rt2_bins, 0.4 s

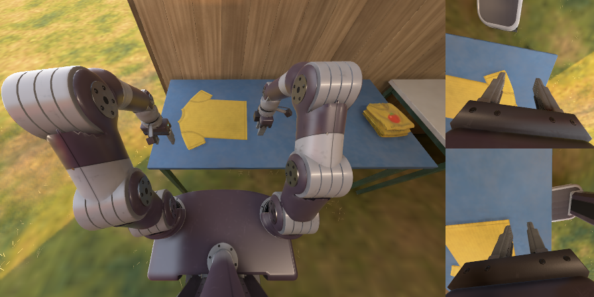R 451 -180 169, -1 0 -100, -100 -2 1, 32. L 367 258 200, 0 0 -100, 0 100 0, 60. Base. Head 0 60. Camera 9 3 753, 50 0 -87, 0 -100 0

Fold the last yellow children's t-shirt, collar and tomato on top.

0 128 128 128 128 128 128 168 128 128 128 128 128 128 93 128 154 127 128 128
